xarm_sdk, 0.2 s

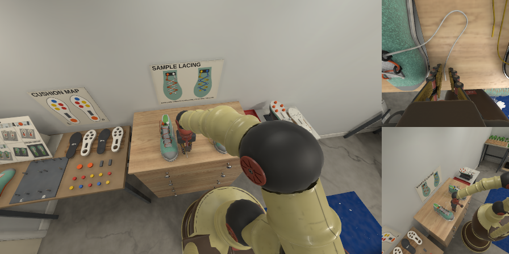R 413 151 984, 0 0 -100, 0 -100 0, 18. Camera 42 188 1734, 57 -9 -82, -16 -99 1
arm.set_servo_cartesian([413.5, 150.9, 983.7, -179.8, -0.2, -0.2])
arm.set_gripper_position(116)

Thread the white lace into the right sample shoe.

arm.set_servo_cartesian([414.5, 150.9, 983.1, -179.8, -0.2, -0.2])
